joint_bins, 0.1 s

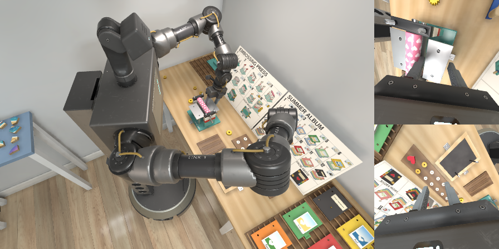R joints 108 15 -119 89 -66 18 79, 571 -157 211, 0 0 -100, -99 12 0, 40. L joints 93 39 -116 117 -65 6 100, 391 245 104, -24 -11 -97, 88 39 -26, 58. Torso joints 786. Base. Camera 250 -495 1027, -1 54 -84, 100 -4 -4

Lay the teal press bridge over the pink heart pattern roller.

128 128 128 128 128 128 128 92 131 129 130 129 126 132 129 134 128 128 128 128
